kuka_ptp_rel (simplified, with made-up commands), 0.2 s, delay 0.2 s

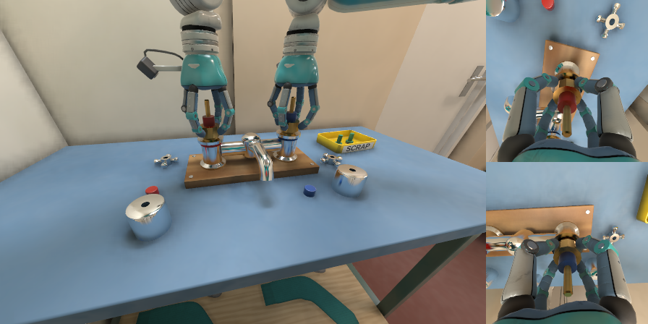R joints 81 49 -71 91 90 -89 -164, 502 -195 110, 0 -1 -100, -75 -66 1, 38, tips 0 -25 124, 26 0 124, 0 26 124, -26 0 124. L joints 113 14 -113 63 -49 66 114, 502 -14 108, -1 1 -100, 53 85 0, 38, tips 0 25 123, 26 0 123, 0 -27 123, -28 0 123. Torso joints 445. Base. Camera 166 -18 213, 85 -17 -50, -20 -98 0

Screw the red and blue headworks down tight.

R: PTP_REL {A1 -0.37, A2 0.04, A3 0.48, A4 0.02, A5 -0.08, A6 -0.27, A7 16.20}
R: GRIP(18.4)
R: SET_thumb({thumb_x 0.0, thumb_y 18.3, thumb_z -13.0})
R: SET_index({index_x -23.9, index_y 0.0, index_z -20.7})
R: SET_middle({middle_x 0.0, middle_y -23.9, middle_z -20.7})
R: SET_ring({ring_x 24.0, ring_y 0.0, ring_z -20.7})
L: PTP_REL {A1 -1.82, A2 0.89, A3 3.53, A4 0.38, A5 -3.91, A6 1.47, A7 -21.98}
L: GRIP(30.0)
L: SET_thumb({thumb_x 0.0, thumb_y -7.7, thumb_z -3.1})
L: SET_index({index_x -6.1, index_y 0.0, index_z -3.3})
L: SET_middle({middle_x 0.0, middle_y 11.0, middle_z -3.8})
L: SET_ring({ring_x 12.4, ring_y 0.0, ring_z -4.3})
